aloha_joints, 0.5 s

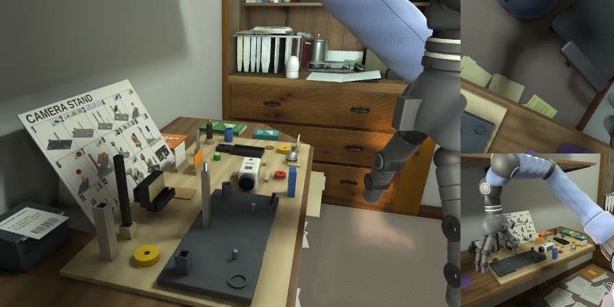R joints 140 37 -105 123 -84 41 109, 564 -151 236, -1 -1 -100, 45 89 -1, 152, tips 0 -92 177, 15 90 178, -15 90 178. Torso joints 413. Base. Camera 913 -4 461, -51 -77 -39, -83 56 0
[2.436, 0.651, -1.837, 2.138, -1.458, 0.719, 1.895, 1.00, 0.000, -0.092, 0.177, 0.015, 0.090, 0.178, -0.015, 0.090, 0.178, 0.413, 0.000, 0.000, 0.000]

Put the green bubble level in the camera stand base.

[2.540, 0.930, -2.005, 2.197, -1.247, 0.848, 1.794, 1.00, 0.000, -0.092, 0.177, 0.015, 0.090, 0.178, -0.015, 0.090, 0.178, 0.413, 0.000, 0.000, 0.001]
